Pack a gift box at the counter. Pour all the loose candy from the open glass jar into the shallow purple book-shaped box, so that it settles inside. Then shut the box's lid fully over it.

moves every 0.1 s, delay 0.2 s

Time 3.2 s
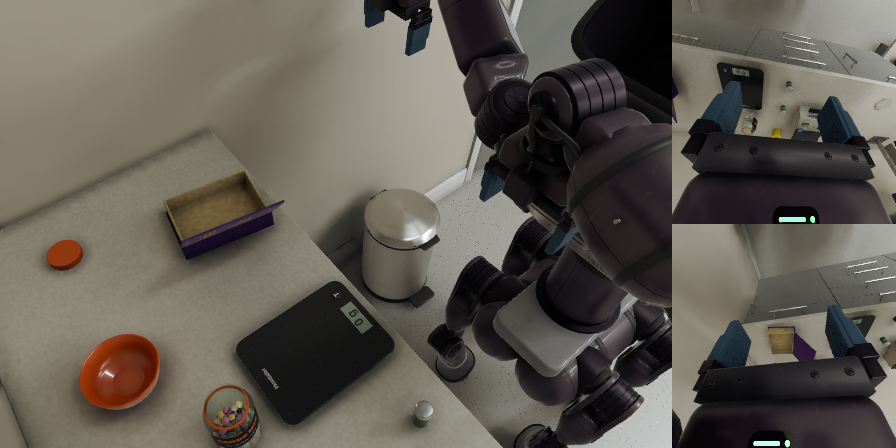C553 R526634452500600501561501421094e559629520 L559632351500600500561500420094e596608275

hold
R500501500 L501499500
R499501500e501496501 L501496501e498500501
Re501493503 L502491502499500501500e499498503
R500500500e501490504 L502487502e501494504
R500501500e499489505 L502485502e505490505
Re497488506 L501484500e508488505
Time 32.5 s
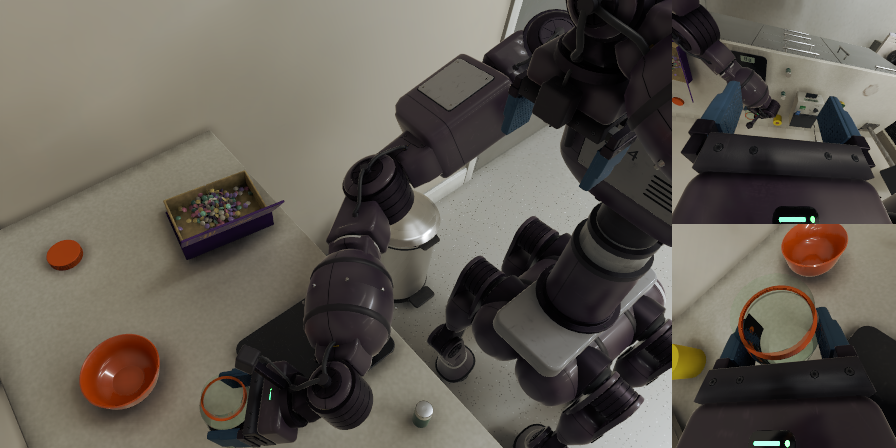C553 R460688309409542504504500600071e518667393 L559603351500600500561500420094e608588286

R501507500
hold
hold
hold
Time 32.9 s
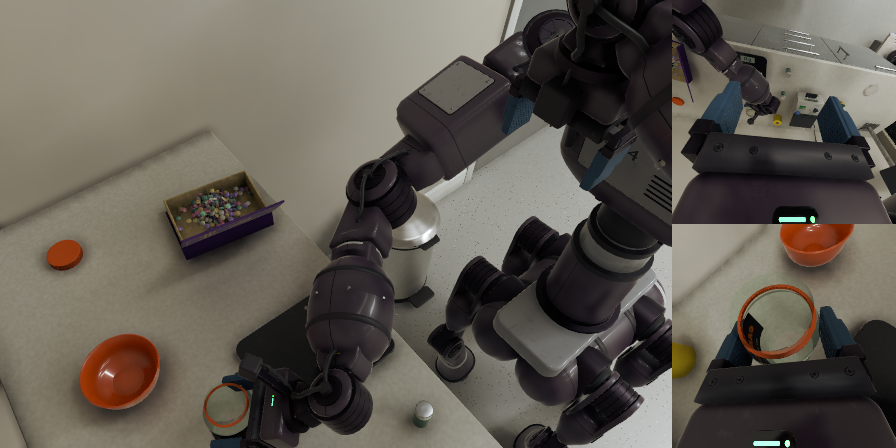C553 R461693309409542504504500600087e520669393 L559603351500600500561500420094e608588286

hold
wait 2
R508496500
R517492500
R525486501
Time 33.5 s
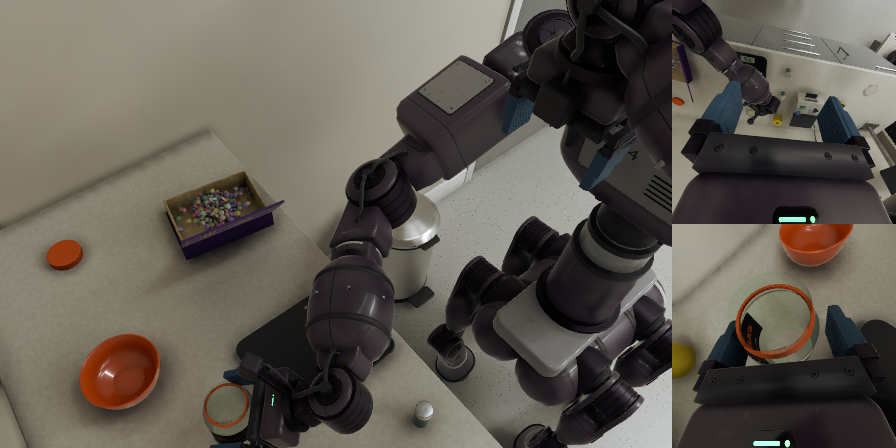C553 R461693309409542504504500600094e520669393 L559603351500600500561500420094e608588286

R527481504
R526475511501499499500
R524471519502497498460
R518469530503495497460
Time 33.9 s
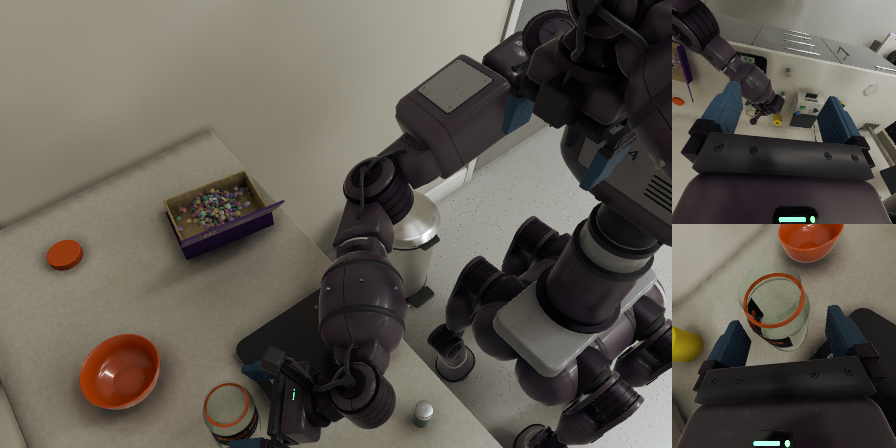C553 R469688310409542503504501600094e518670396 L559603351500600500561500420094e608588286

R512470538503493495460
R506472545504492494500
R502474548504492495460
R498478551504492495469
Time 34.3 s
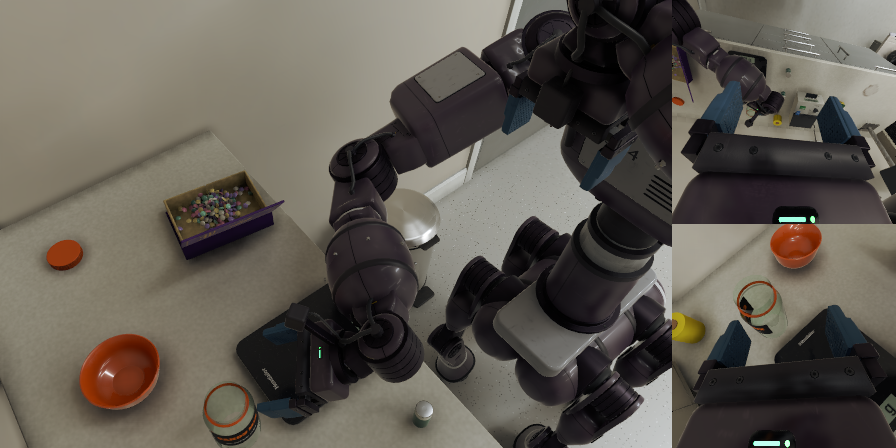C553 R478676321411546499497497600090e511669407 L559603351500600500561500420094e608588286

R496480551503492495500
R494482552503493495500
R494483552503493495500
R493484553503493495500e495492557
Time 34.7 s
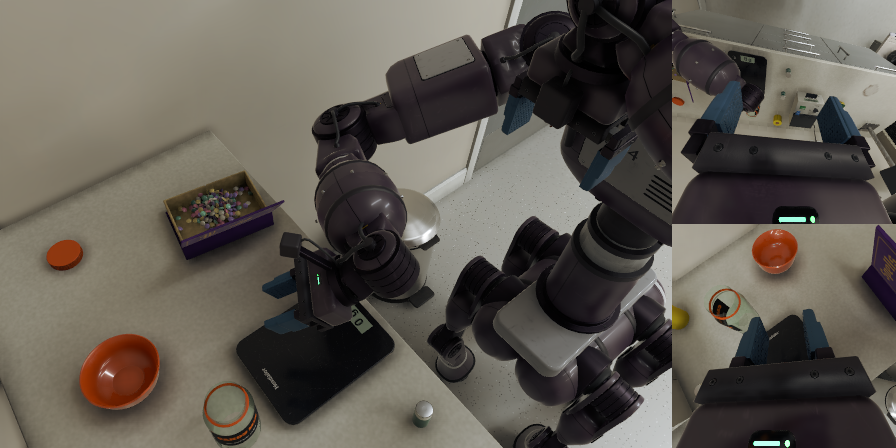C553 R478667341415553491485493599045e504667428 L559603351500600500561500420094e608588286

R492486554503492495500
R492488554504491495500
R492490553504491495500
R494495549504490494500
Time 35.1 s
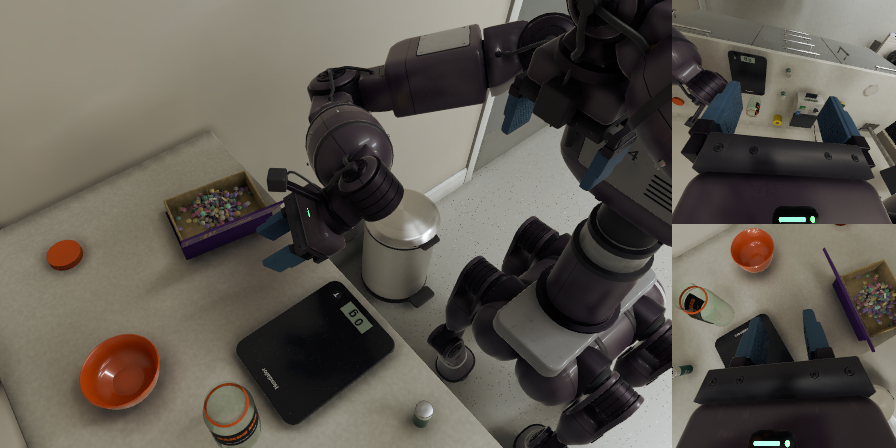C553 R475661362420559485474490596045e502663451 L559603351500600500561500420094e608588286

R495500543505490493500
R497505530504490493500
R498507516503492495500
R500506506502496497500
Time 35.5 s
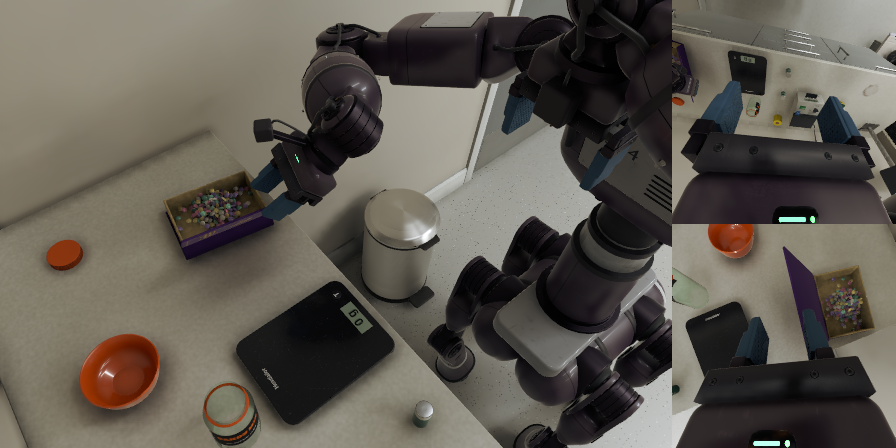C553 R473659382428566478460487591045e505656475 L559603351500600500561500420094e608588286

hold
hold
R500500499500500500500
hold
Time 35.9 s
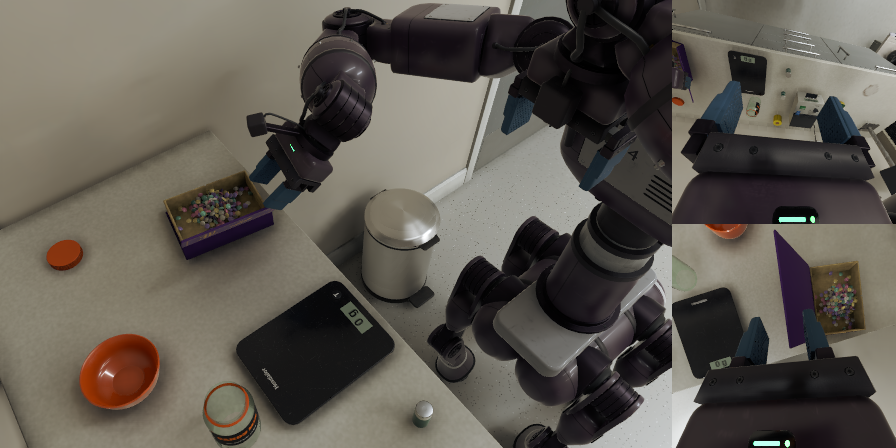C553 R472661386433570475453486587045e507654481 L559603351500600500561500420094e608588286

hold
R497509502
R494518504e505510506
R493527503
R493528502
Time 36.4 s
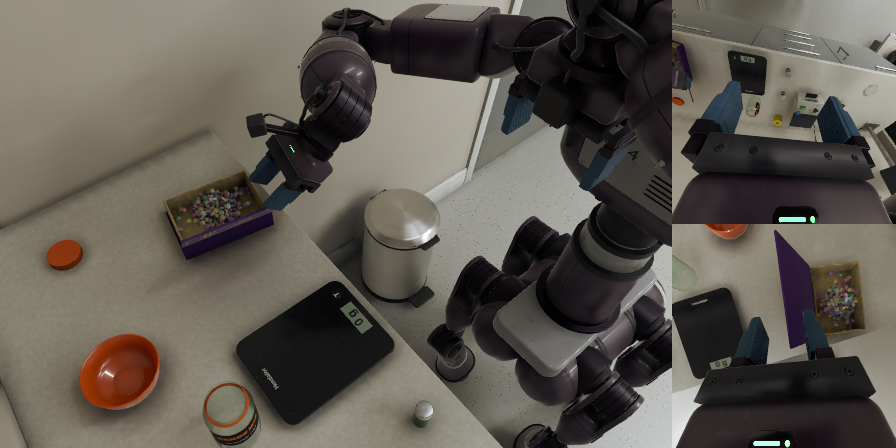C553 R472662386433570475453486587045e507654481 L559603351500600500561500420094e608588286

R492520506499500500500
R490508513498499499500
R489499517498500499500
R489495518498500499500
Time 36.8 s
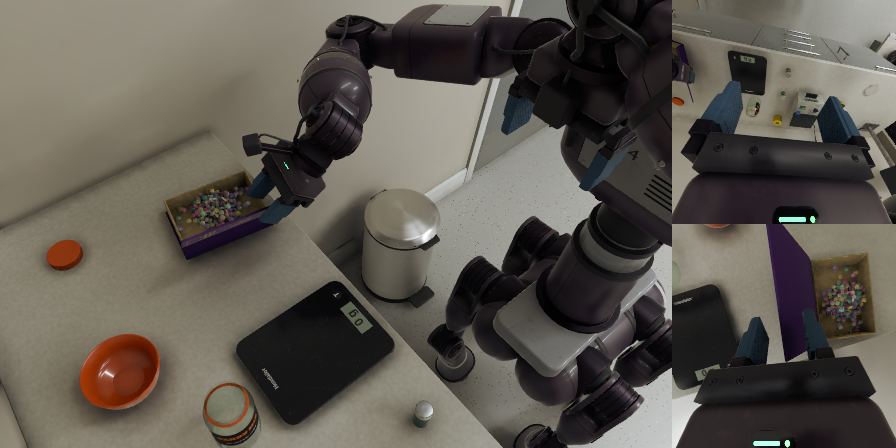C553 R469672388433570475453487587045e510659484 L559603350500600500561500420094e608588286

R489493519497500498500
R488492522496500498500
R486492526494500497500
R484494530492500496500e517487529
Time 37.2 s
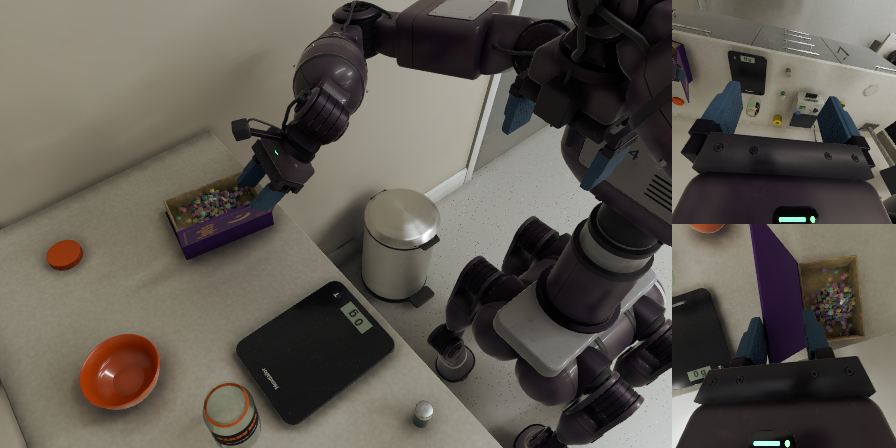C553 R465671395435571472452490587045e513655492 L559603350500600500561500420094e608588286

R482498533490500495500
R481504534489500494500
R482511532489500494500
R484519529488500494500
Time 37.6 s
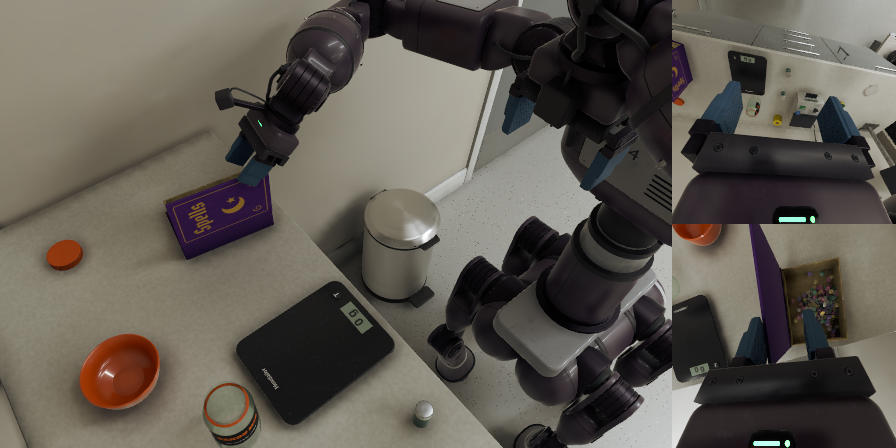C553 R459669406439571465452502588045e519649503 L559603351500600500561500420094e608588286

R486525526489501494500
R487528524489501494500e515519512
R489528520492500496500e513520509
R491527516494500497500e510519505
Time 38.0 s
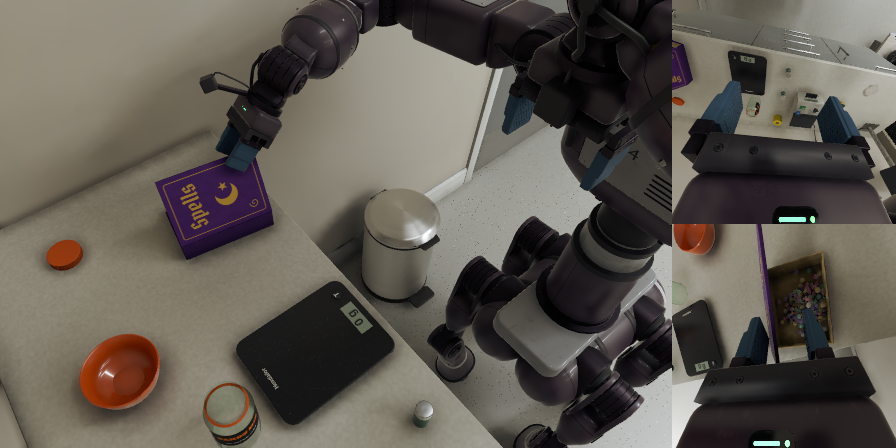C553 R452676419445569454453520586045e527650511 L559603351500600500561500420094e608588286

R493523511e507514503
R496521508499500499500e505512501
R496517507
R496512508
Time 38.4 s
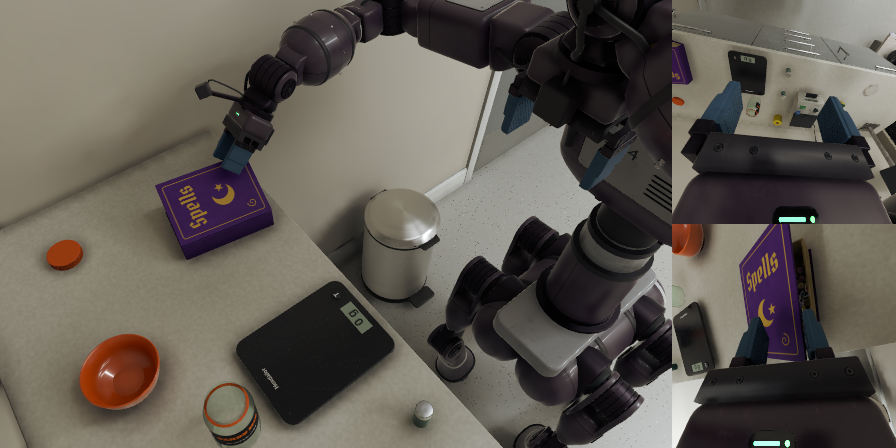C553 R448686425448567447455530584045e531657514 L559603351500600500561500420094e608588286

R496506510
R495500511
R493491511
R493484511499500500540
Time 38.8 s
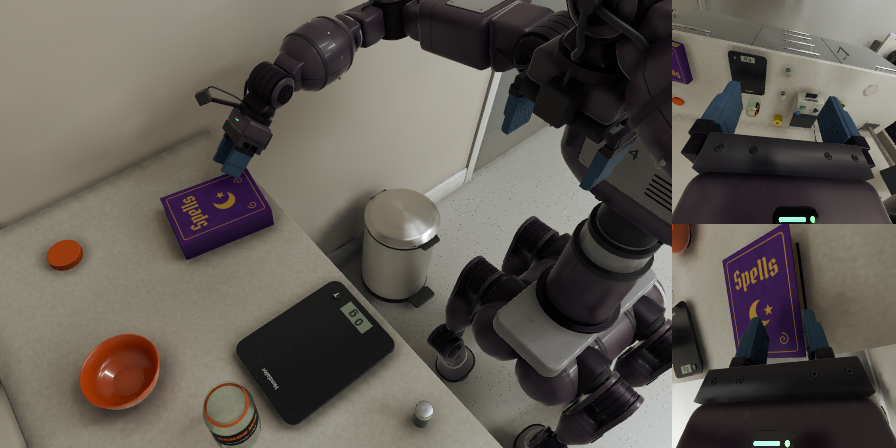C553 R446692429449568447455531584045e532659514 L559603351500600500561500420094e608588286

R497473509499500500540
R502464506500500500540
R508457502501500500540
R512458501500500500537
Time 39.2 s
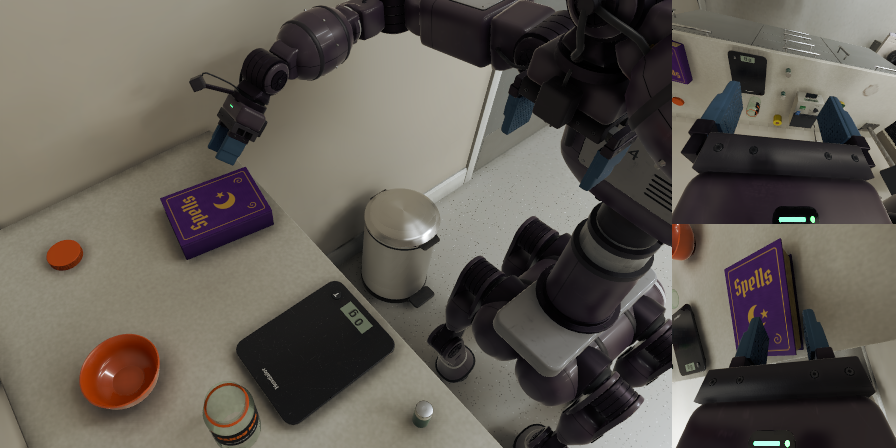C553 R444686433449567447455531583045e533655516 L559603351500600500561500420094e608588286

R512465500500500500500
R510474500
R505485499
hold
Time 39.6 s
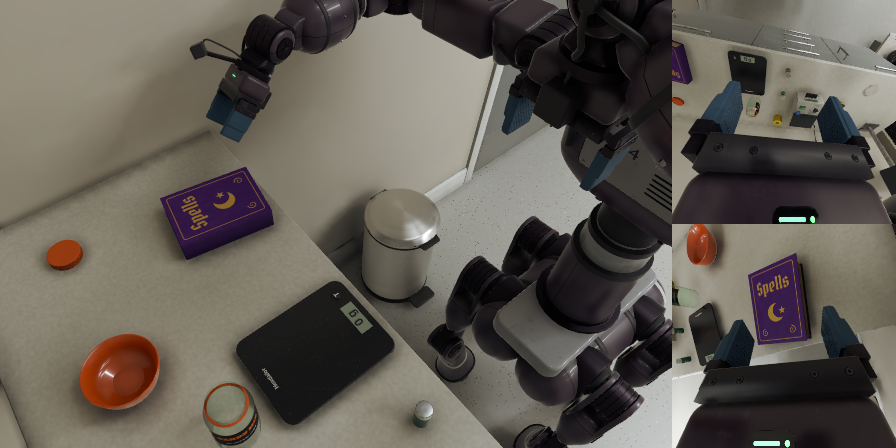C553 R448669434448567447455531584085e534646519 L559603351500600500561500420094e608588286

R500500500
hold
hold
hold
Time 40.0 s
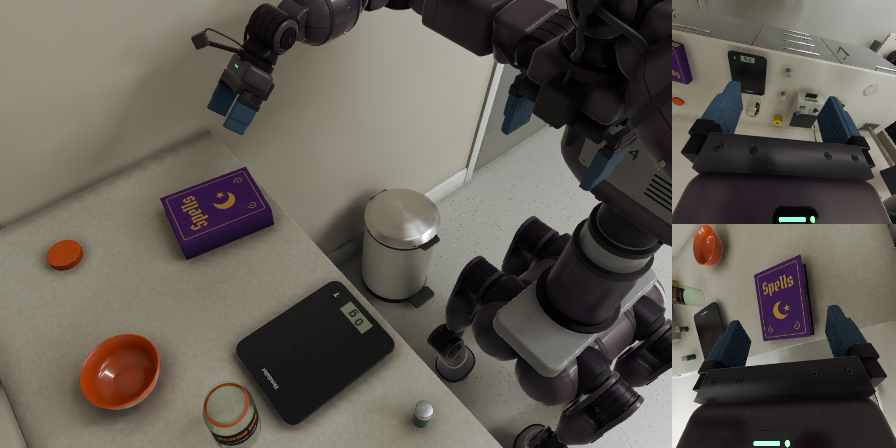C553 R449666434448567447455531584094e535644519 L559603351500600500561500420094e608588286

hold
hold
hold
hold
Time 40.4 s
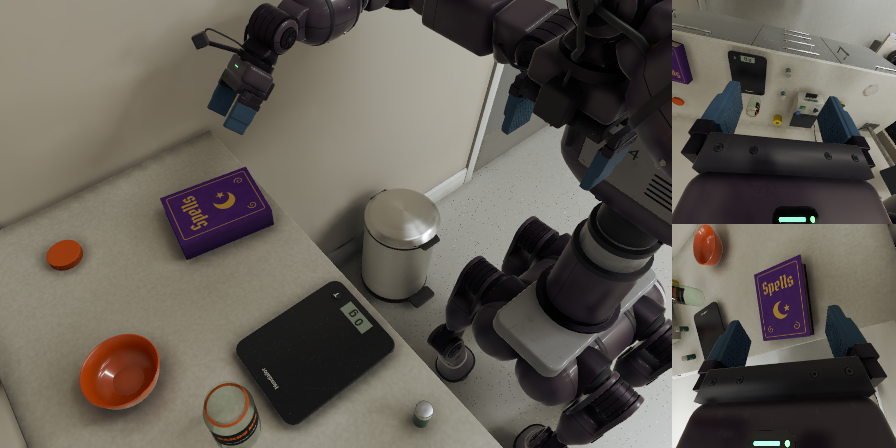C553 R450666434448567447455531584094e535644519 L559603351500600500561500420094e608588286

hold
hold
hold
hold
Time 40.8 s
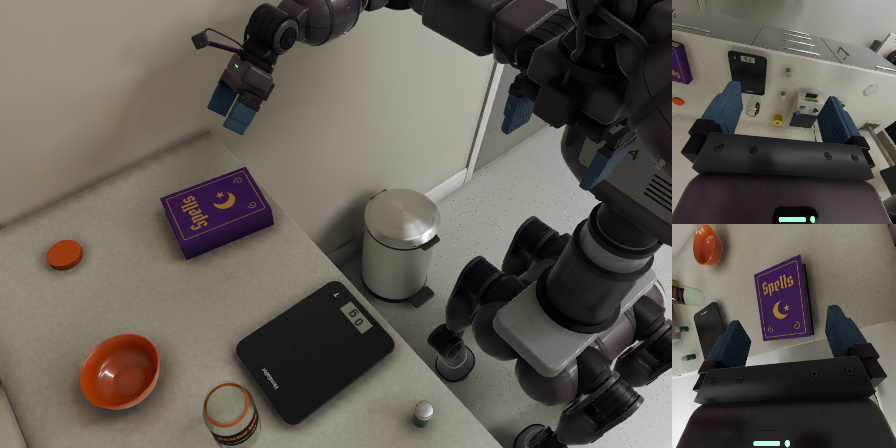C553 R450666434448567447455531584094e535645519 L559603351500600500561500420094e608588286

done
